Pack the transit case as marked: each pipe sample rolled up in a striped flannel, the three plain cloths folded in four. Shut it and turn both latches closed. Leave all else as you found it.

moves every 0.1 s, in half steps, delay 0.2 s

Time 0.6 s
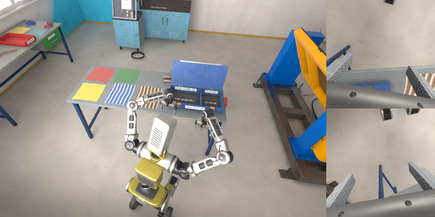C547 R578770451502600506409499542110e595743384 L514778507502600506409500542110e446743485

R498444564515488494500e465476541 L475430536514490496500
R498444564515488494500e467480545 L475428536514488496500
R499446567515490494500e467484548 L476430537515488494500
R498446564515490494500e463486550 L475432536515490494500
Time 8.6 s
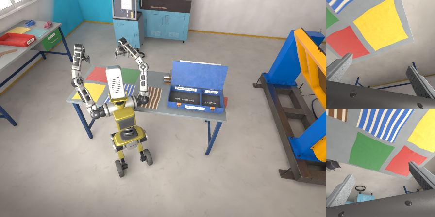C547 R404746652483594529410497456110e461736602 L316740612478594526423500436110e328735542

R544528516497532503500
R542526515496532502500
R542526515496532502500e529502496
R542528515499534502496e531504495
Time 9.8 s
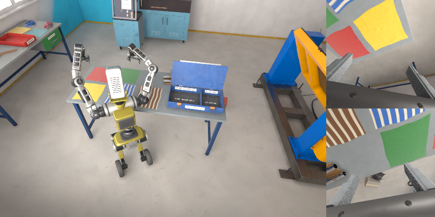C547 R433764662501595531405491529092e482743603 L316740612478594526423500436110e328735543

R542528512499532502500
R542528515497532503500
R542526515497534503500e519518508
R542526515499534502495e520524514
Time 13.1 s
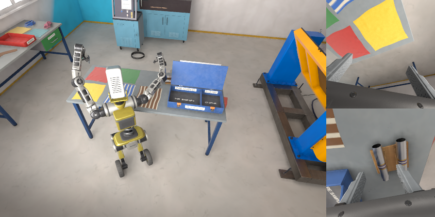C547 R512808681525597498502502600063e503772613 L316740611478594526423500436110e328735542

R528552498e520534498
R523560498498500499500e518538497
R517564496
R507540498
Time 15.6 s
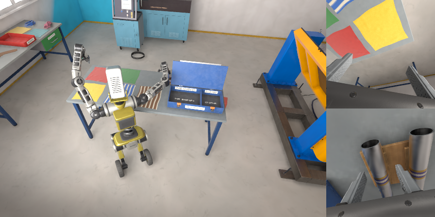C547 R523835681527596496502503600060e510785610 L316740612478594526423500436110e328735542

R504510498
R503510500
R502506501
hold
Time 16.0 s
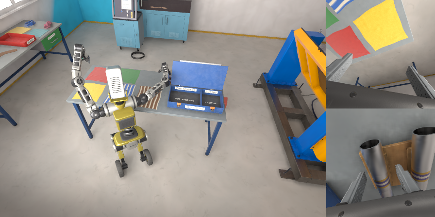C547 R524837680527596496502503600060e510786610 L316740611478594526423500436110e328735542

hold
R500500500500500500491
hold
R500500500500500500491
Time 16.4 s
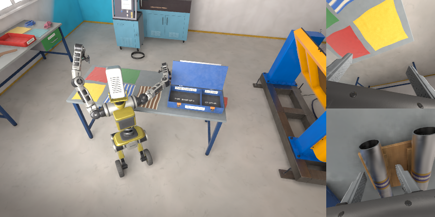C547 R524837680527596496502503600051e510786610 L316740612478594526423500436110e328735542

hold
R500500500500500500491
hold
R500500500500500500491
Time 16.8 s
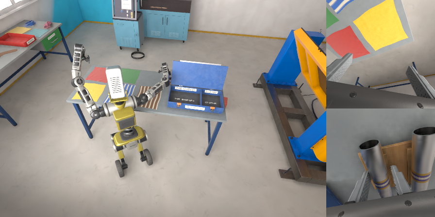C547 R524837680527596496502503600034e510786610 L316740611478594526423500436110e328735542

hold
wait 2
R489458501
R479420500
R467418498
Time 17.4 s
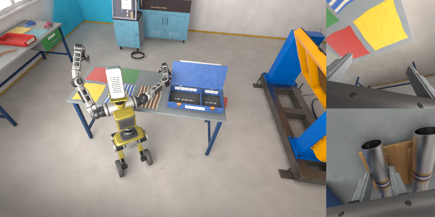C547 R524837680527596496502504600033e510785610 L316740612478594526423500436110e328735542

R460442495498500499500
R445456490
R432462482
R420468474
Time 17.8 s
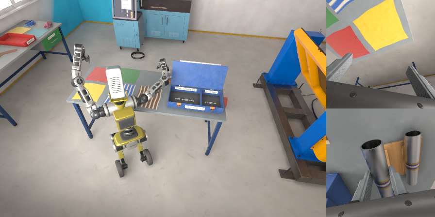C547 R516821680527596496502504600033e508780611 L316740612478594526423500436110e328735543

R411474469
R405478467
R402482464
R405488464
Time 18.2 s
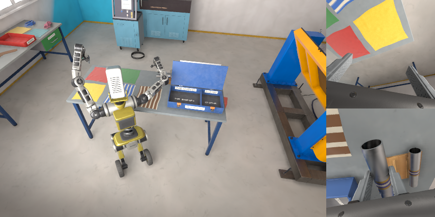C547 R498815674527596496502504600033e508778610 L316740612478594526423500436110e328735543

R410494464
R413498463
R416500466500502500500
R416500466e474478512
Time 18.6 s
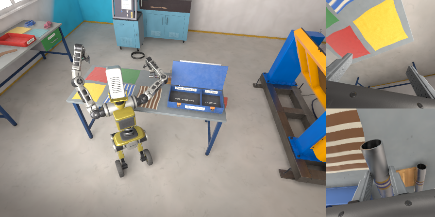C547 R478813666527596496502503600033e505776613 L316740612478594526423500436110e328735543

R418500464500504500500e470468511
R418498464e467468511
R418500464502504501500e464476514
R419500463e460480516
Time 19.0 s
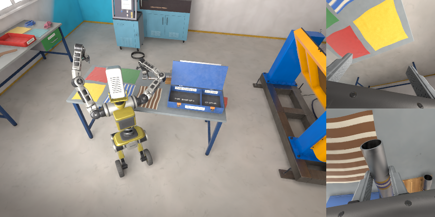C547 R459813658528596496504503600033e498770616 L316740612478594526423500436110e328735542

R419500463500502500500e455478517
R419498463500502500500e450476516
R419498463500504500500
R420500461
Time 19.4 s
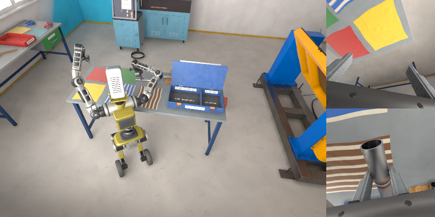C547 R441813650528596496506502600033e488766619 L316740612478594526423500436110e328735542

R420500461500502500500
R419498460500502500500
R420498458502504501500
R423498458e435480503
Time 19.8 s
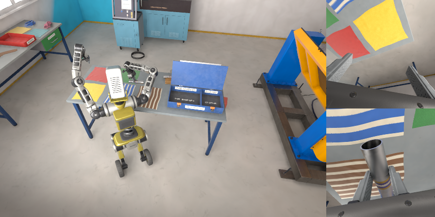C547 R423813641528596496508502600033e475762622 L316740612478594526423500436110e328735543

R421498457500502500500e430480499
R421498457500504500500e426484498
R421500457
R421500457500502500500
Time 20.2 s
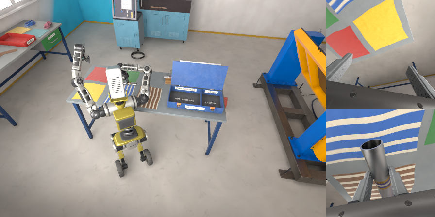C547 R406813632528596496511501599033e460758622 L316740612478594526423500436110e328735543

R421498454503502500500
R419498453503504500500
R427500456
R457500474
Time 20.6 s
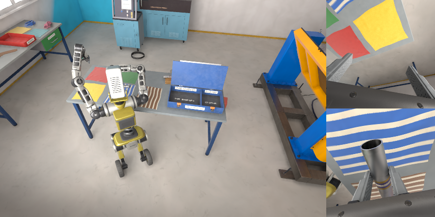C547 R388813622528596497513500599033e443757620 L316740612478594526423500436110e328735542

R486498491
hold
hold
R500526503e500506503
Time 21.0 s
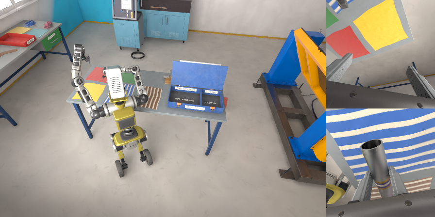C547 R380813617527596496514500599033e437757619 L316740612478594526423500436110e328735542

R500556503e498516509
R500566503
R499564504
R499564504500502500500
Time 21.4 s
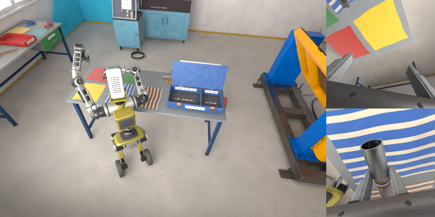C547 R380821618527596496514500599033e436761620 L316740612478594526423500436110e328735543

R499558502
R500534500
hold
R500498500
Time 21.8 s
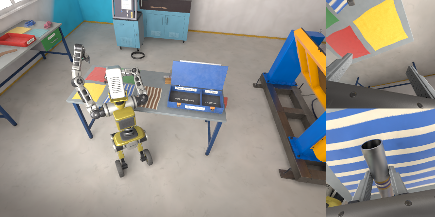C547 R380834618527596496514500599033e435766623 L316740612478594526423500436110e328735543

hold
hold
R500502500
R500506500
R500508500
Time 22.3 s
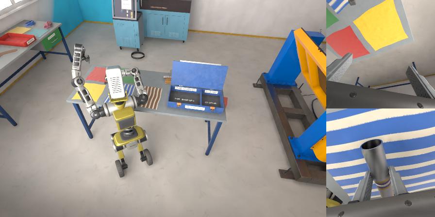C547 R380835618527596496514500599033e435766623 L316740612478594526423500436110e328735543

R500508500
R500508500
R500508500
R500506500
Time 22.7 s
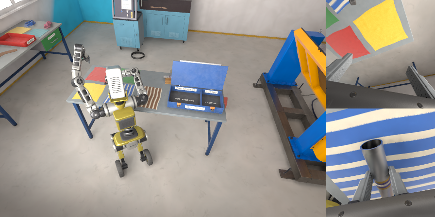C547 R380837618527596496515500599033e435767623 L316740612478594526423500436110e328735543

R501506498
R501508498
R500508500
R499506502
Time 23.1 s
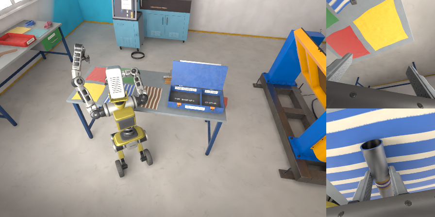C547 R380839618527596496515500599033e435768624 L316740612478594526423500436110e328735543

R500498500
hold
hold
hold
hold
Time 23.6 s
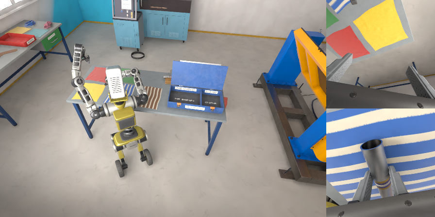C547 R380839618527596496515500599033e434768624 L316740612478594526423500436110e328735543

hold
R500500500500500500512
hold
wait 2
R500500500500500500510
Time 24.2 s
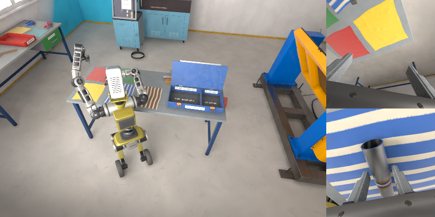C547 R380839618527596496515500599045e435768624 L316740612478594526423500436110e328735543

hold
hold
hold
R500480500
R500458500500500500503
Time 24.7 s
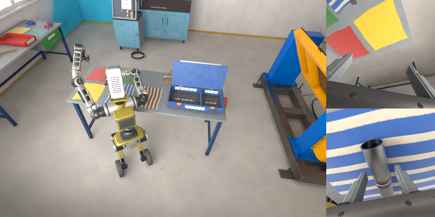C547 R380839618527596496515500599055e435768624 L316740612478594526423500436110e328735543

R500448500
R500450500
R499450502
R500456500498498499500
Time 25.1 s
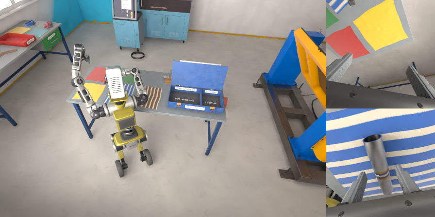C547 R380830618527596496514500599058e436764622 L316740612478594526423500436110e328735543

R500472500
R500492500500500500503
hold
hold
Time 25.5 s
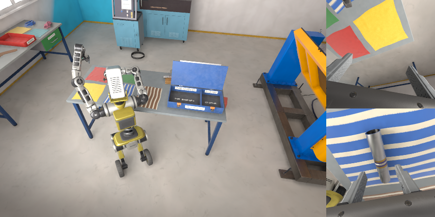C547 R380823618527596496514500599058e436762621 L316740611478594526423500436110e328735543

hold
hold
hold
R531486516
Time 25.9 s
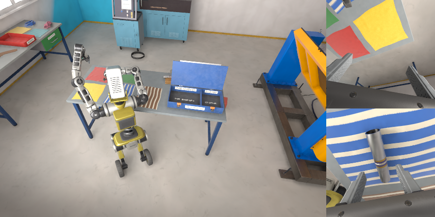C547 R380823618527596496514500599061e436762621 L316740612478594526423500436110e328735543

R563474534500500500496
R574468542
R573470541e571486503
R571474539
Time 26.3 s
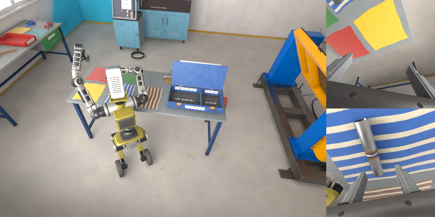C547 R391818624527596496514500599057e448760623 L316740612478594526423500436110e328735543

R571478539
R573484541
R573490541500500500497
R574496542503500500500
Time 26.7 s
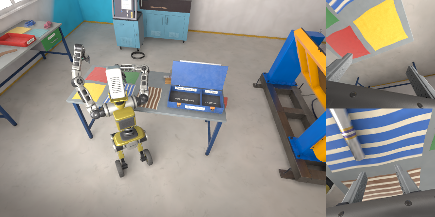C547 R407813633527596496514500599057e463759623 L316740612478594526423500436110e328735543

R575498545504498501500
R576500546504496501500e564510489
R578500547504498501500
R579500549504498501500
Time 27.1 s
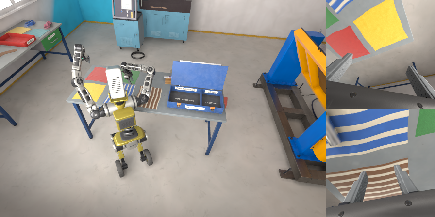C547 R424813643526597499513498599054e478762622 L316740612478594526423500436110e328735542

R582502548504496501500
R582502548504496501500
R581500550504498501500
R581500553506498502500e545518481
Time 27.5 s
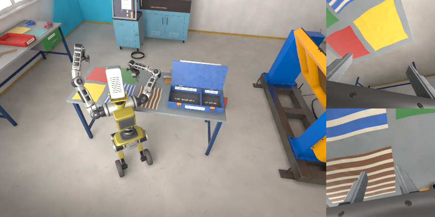C547 R442813654524597502510495599054e491768618 L316740612478594526423500436110e328735542

R582502551506496502500e541516480
R581502550504496501500
R581502550504498501500
R581504550504498501500
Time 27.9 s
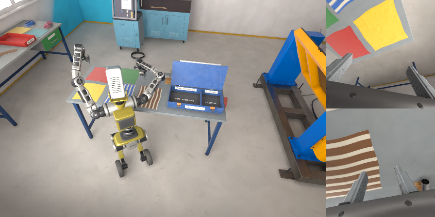C547 R460813665522597506508492599054e500772614 L316740611478594526423500436110e328735543

R581504550506498502500
R579502549507496501500
R578502547
R575504545504498501500
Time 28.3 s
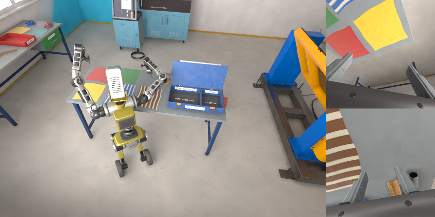C547 R478814676521597510506488599054e505776612 L316740612478594526423500436110e328735543

R573506544506498502500e507502495
R573504541506496502500
R570502538506496502500
R566506537504498501500
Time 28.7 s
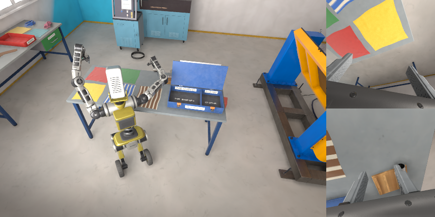C547 R494815686519597514504485599054e506777612 L316740611478594526423500436110e328735542

R564506536506498500500
R559506532507496501500
R558506528506496502500
R555512525504498501500
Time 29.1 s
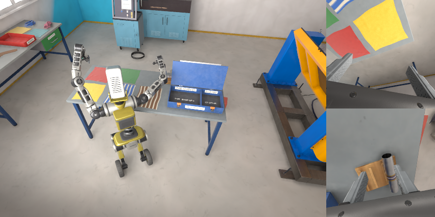C547 R509816693517597518502482598054e505778613 L316740611478594526423500436110e328735542

R550522521
R545548517503500500500
R539568512
R525550508
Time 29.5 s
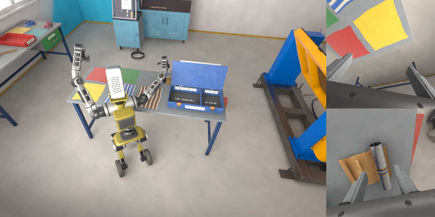C547 R520822698516597520501480598054e502781617 L316740611478594526423500436110e328735542

hold
hold
hold
R501502498
